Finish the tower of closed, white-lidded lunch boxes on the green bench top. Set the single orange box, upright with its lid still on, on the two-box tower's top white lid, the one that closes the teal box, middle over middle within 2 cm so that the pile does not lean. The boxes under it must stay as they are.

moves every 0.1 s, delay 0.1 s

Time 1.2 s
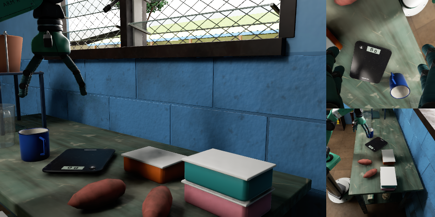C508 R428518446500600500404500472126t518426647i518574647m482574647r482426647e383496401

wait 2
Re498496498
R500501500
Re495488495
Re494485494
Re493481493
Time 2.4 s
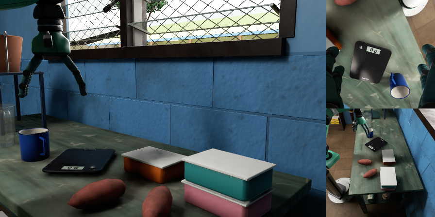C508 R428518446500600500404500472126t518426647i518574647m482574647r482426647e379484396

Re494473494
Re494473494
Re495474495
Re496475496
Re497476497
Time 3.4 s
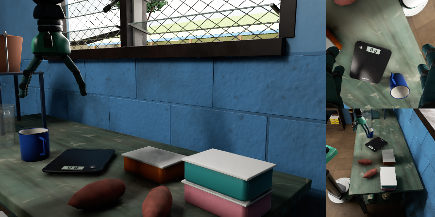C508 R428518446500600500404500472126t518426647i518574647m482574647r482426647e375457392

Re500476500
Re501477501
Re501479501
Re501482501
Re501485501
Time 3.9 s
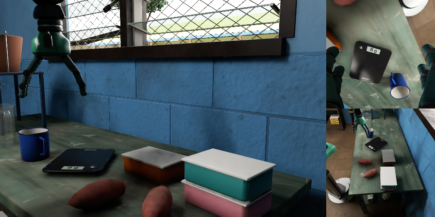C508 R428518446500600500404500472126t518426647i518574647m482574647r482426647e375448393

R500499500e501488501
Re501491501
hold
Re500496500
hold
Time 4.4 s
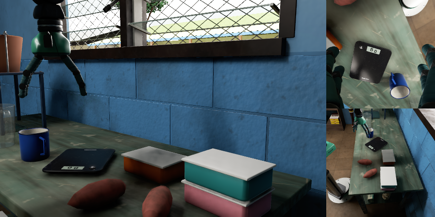C508 R428518446500600500404500472126t518426647i518574647m482574647r482426647e376443393

hold
hold
hold
R504500503501503499500
R508501505502507497500
R514503509503512496500
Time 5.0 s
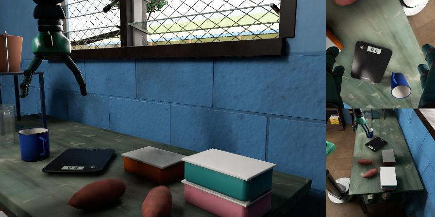C508 R430519447502600501403502475126t518426647i518574647m482574647r482426647e376442393

R517504510503516495500
R519505512504518494500
R520506512504518493500
R520506513505519493500
R521506513505519493500
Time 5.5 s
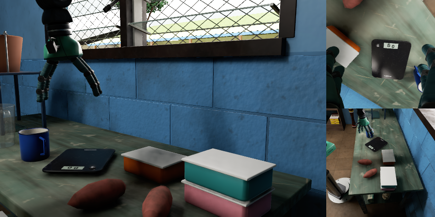C508 R439521453512599506401512504126t518426647i518574647m482574647r482426647e379444396

R521507513505519493500
R521507513504519493500
R521507513504519493500
R521507513504519493500
R521507513505519493500
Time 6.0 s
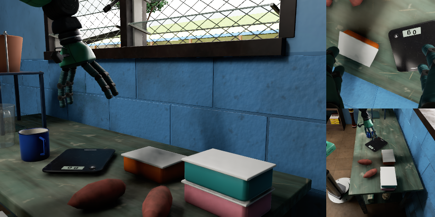C508 R449524458524597507408521534126t518426647i518574647m482574647r482426647e382447400

R520507513505519494500
R520508513505519494500
R520509513504519493500
R521509513504519493500
R520508513504519493500
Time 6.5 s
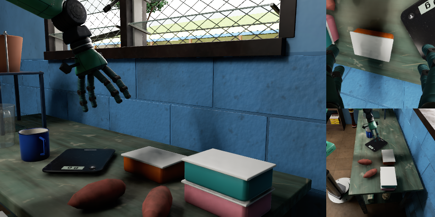C508 R460528465537593503429527565126t518426647i518574647m482574647r482426647e387453408

R521509513505519493500
R520510512505518493500
R520510512505519493500
R520510512504519493500
R520511512504519493500
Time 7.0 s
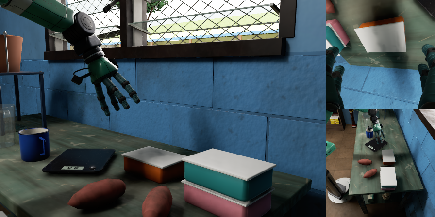C508 R469532470547588497453527584126t518426647i518574647m482574647r482426647e391459415

R520512512504519493500
R520512511505519493500
R520513511505518493500
R519514510505519493500
R519516510504519493500
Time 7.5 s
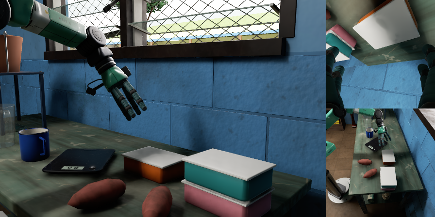C508 R480538476554583487488523597126t518426647i518574647m482574647r482426647e399474427

R519517510504519493500
R518518509504519493500
R516519506504518493500
R513520504504517494500
R509518502504514495500
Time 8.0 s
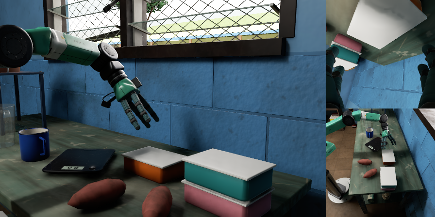C508 R488546479557578475518517597126t518426647i518574647m482574647r482426647e404491435

R506514501503511496500
R503508500501507497500
hold
hold
hold
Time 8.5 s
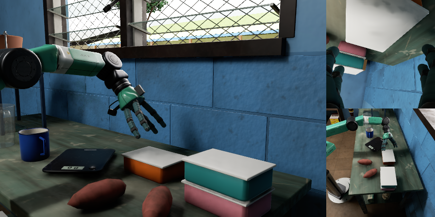C508 R490551479557576470532513594126t518426647i518574647m482574647r482426647e407503439

hold
R502509499500501500500
R503518497501503500500
R504525496501504501500
R504526496500504501500
R503524498
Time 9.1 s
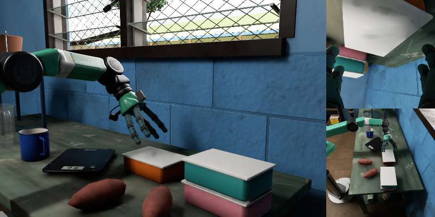C508 R491558478556577468536512593126t518426647i518574647m482574647r482426647e409509440

R502519499
R498510498
R493504494
R488500491
R485500489
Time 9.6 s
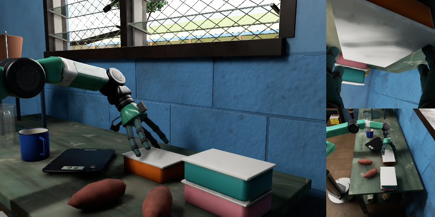C508 R491564477555577467537513592126t518426647i518574647m482574647r482426647e409508439

R486500490
R488499493
R491492498500501500500
R492484504501502499500
R485482512503506498500
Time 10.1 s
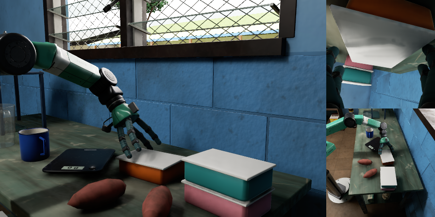C508 R484563473555577467538513592126t518426647i518574647m482574647r482426647e404494437

R476485520505510497500
R469494525505513497500
R469503524505513496500
R475512519505512497500
R483514512504509497500
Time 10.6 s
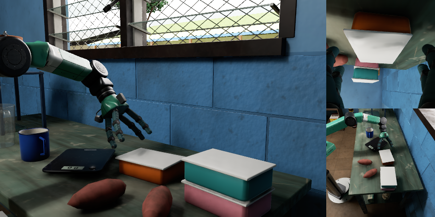C508 R473558482553577464552504586126t518426647i518574647m482574647r482426647e399497442

R492511506
R498505502501502500500
R500501500
R500500499500500500500
hold
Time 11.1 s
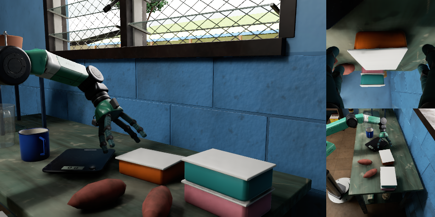C508 R469563485552577462559500581126t518426647i518574647m482574647r482426647e397502445

hold
hold
R501500500t500498499i500502499m500502499r500498499
Rt500491495i500509495m500509495r500491495
Rt500482488i500519489m500519489r500481489
Rt500476483i500524485m500525485r500475485
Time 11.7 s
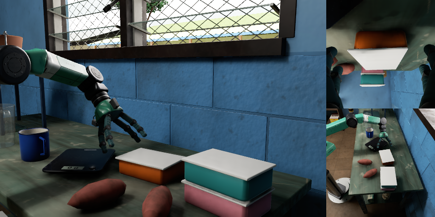C508 R469562485552577462559500581126t518421644i518578644m482578644r482422644e397501445

Rt500480485i500521486m500521486r500479486
Rt500489491
Rt500497496
Rt500500499m500502498r500498498
hold
R502504498t500512510i500487508m500487508r500513508
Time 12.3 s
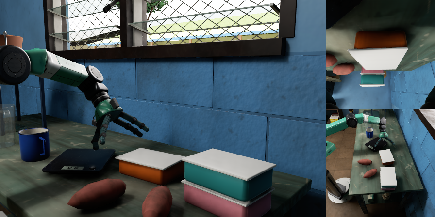C508 R469563485552577462559500581126t518399627i518602629m482602629r482398629e397501445

R506511494
R511517491500499500500t500511509m500488508r500512508
R513520489i500498501m500497501r500503501
R513521489t500510507i500493504m500493504r500507504
R513521489t500505503i500494504m500493504r500507504
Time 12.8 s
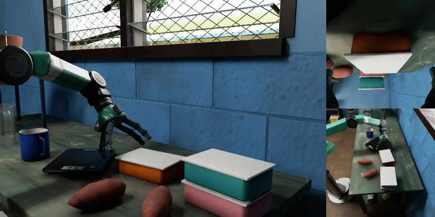C508 R472568482552577463558500582126t518411637i518590637m482589637r482411637e400502444

R513519491t500505503i500494504m500495503r500505503
R511516492t500503502i500496503m500497503r500503503
R508511495i500496503m500497502r500503502
R504505497i500495503m500497503r500503503
Rt500503502i500495503m500495503r500505503
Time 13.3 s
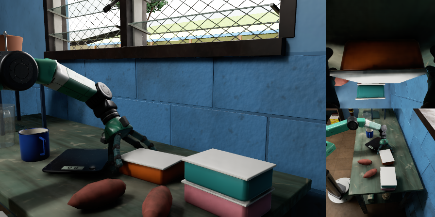C508 R478576478552577463558500582126t518419643i518583641m482583641r482417641e403505443

Rt500503502i500495503m500495503r500505503
Rt500504502i500495503m500493504r500507504
Rt500503502i500495503m500494503r500506503
Rt500503501i500495502m500494502r500506502
Rt500503501i500494501m500499500r500501500
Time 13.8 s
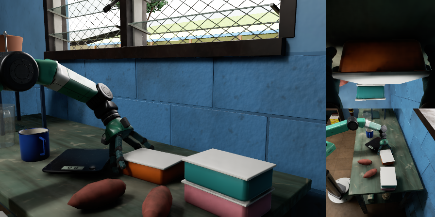C508 R478577478552577463558500582126t518423645i518576646m482576646r482424645e404505442

Rt500503501i500499500
Rt500503501m500501500r500499500
Rt500503500m500502499r500499499
Rt500504500r500499500
Rt500504500i500501500
Rt500504500r500499500
Rm500501500
Rt500502500
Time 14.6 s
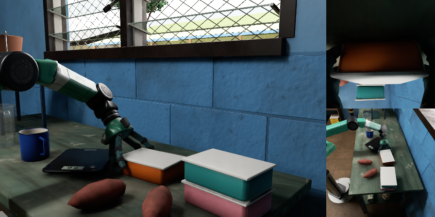C508 R478577478552577463558500582125t518433647i518575646m482578645r482423645e404505442

Rt500502500
hold
R500493500
R501482499t500501501i500492503m500490504r500510504
R504467496t500514503i500473506m500472507r500528507
R508457491t500527503i500454506m500454507r500546507
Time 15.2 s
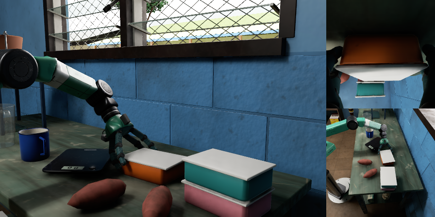C508 R478572478552577463558500582121t518435647i518572647m482574646r482427647e403504442

R511457487t500531502i500454503m500454503r500546503
R512462486i500458503
R509476489
R505489495
hold
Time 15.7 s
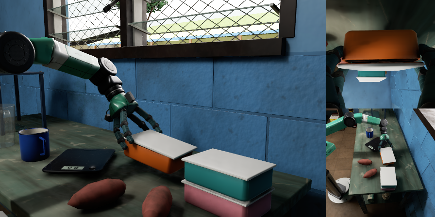C508 R483556472552577463558500582112t519437648i518566649m482568648r482433649e404494437

hold
hold
R500507500499500498500
R499514500497500496500
R499520501495499494500
R499522501494499491500
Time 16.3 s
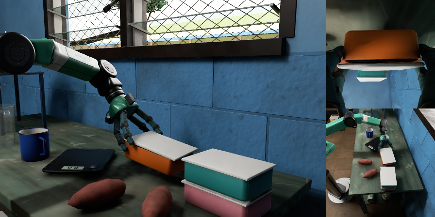C508 R483559472555574461558500582112t519437648i518566649m482568648r482433649e404496438

R499522501494500491500
R499522500494500492500
R500519500496500495500
R500516500
R500512500
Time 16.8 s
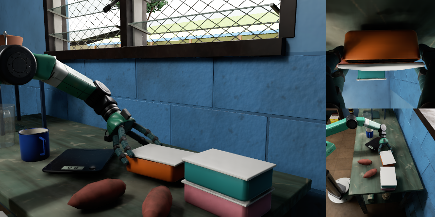C508 R483568472563564456557500582112t519437648i518566649m482568648r482433649e403502442

R500509500
R500505500
hold
hold
Rt500523502i500468504m500466504r500533504
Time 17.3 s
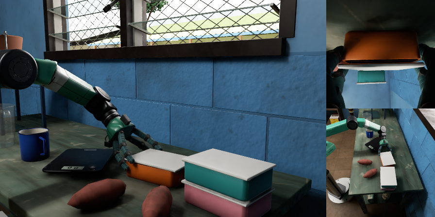C508 R483571472563564456557500582112t518437648i518566649m482568648r482433649e403504442

Rt500508502i500489503m500489503r500511503
Rt500499500i500501500m500501500r500499500
R500502500t500497500i500503499m500503499r500497499
Rt500495500i500504498m500505498r500495498
Rt500485495i500513494m500513494r500487493
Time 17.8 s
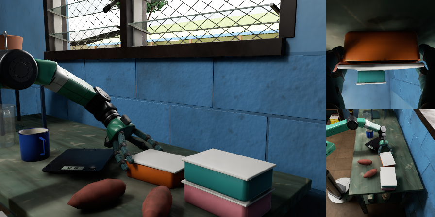C508 R483572472563564456557500582119t518434648i518569648m482570648r482430648e403504442

Rt500485494i500514493m500511494r500488494
Rt500490496i500508497m500506497r500493497
Ri500502499
hold
hold
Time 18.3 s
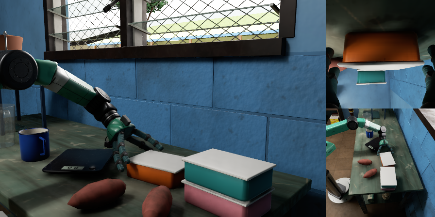C508 R483572472563564456557500582126t518419643i518580643m482580643r482419643e403504443

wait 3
R501502499501500502500
R502503499503501503500
R504504498504501505500
R504505498505501506500
R504506498505500507500
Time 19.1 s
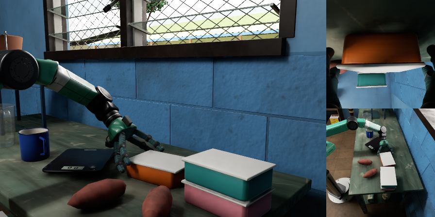C508 R484573472559568457558500581126t518420644i518580643m482580643r482420643e405504441

R504506498505500506500t500508503i500496502m500496502r500507503
R503505498504500505500
R502505498503501505500m500496503
Rt500501501i500497502m500497502r500504501
Ri500497502m500496502r500507501
